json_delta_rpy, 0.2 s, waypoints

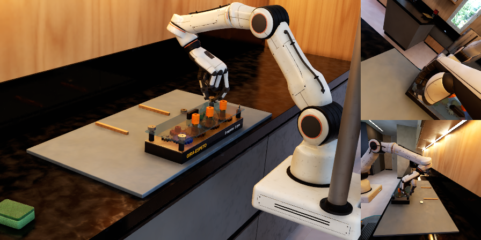R 558 -199 115, 0 -2 -100, -99 -16 1, 16, tips 21 47 176, 34 84 177, 9 86 178, -14 60 80, -31 59 72. Base. Camera -362 1471 736, 50 -79 -36, -83 -55 5

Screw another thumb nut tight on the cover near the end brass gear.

{"arm": {"position": {"x": -0.5, "y": -1.4, "z": 0.2}, "rotation": {"roll": 0.6, "pitch": -0.2, "yaw": -27.5}, "grip": 0.01, "thumb": {"thumb_x": 2.0, "thumb_y": 11.0, "thumb_z": -4.0}, "index": {"index_x": -1.1, "index_y": -4.5, "index_z": -1.4}, "middle": {"middle_x": -0.2, "middle_y": -6.7, "middle_z": -2.6}, "ring": {"ring_x": -1.0, "ring_y": 1.7, "ring_z": -0.9}, "little": {"little_x": 0.6, "little_y": 0.0, "little_z": -0.1}}, "base": {"forward": 0.0, "left": 0.1, "turn_left": 0.0}}
